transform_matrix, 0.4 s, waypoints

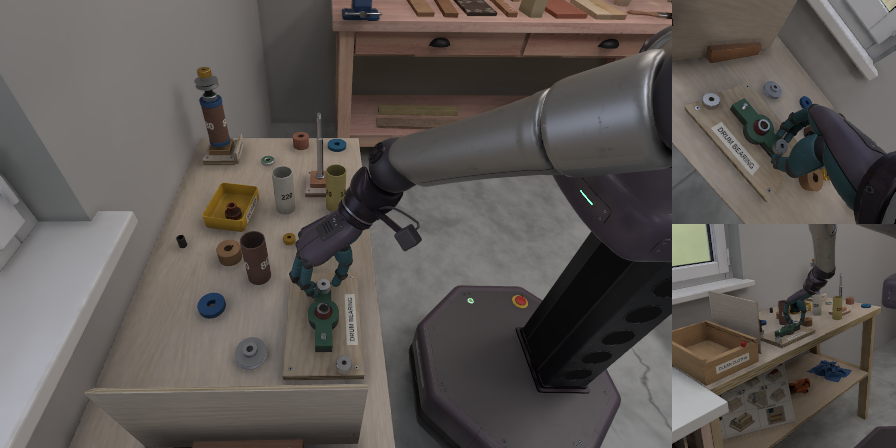R 524 112 52, 0 0 -100, 93 36 0, 27, tips 15 26 124, 24 67 125, 6 67 126, -10 40 66, -21 40 59. Base. Camera 506 493 572, 0 -71 -70, -100 -1 2
matrix: -0.364 0.931 0.003 0.524 0.931 0.364 -0.002 0.112 -0.003 0.002 -1.000 0.052; gripper: 0.027; thumb: 0.015 0.026 0.124; index: 0.024 0.067 0.125; middle: 0.006 0.067 0.126; ring: -0.010 0.040 0.066; little: -0.021 0.040 0.059
base: 0.000 0.000 0.000

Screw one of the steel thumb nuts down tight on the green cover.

gripper: 0.004; thumb: 0.015 0.032 0.124; index: 0.024 0.059 0.125; middle: 0.006 0.063 0.125
base: 0.000 0.000 -0.001
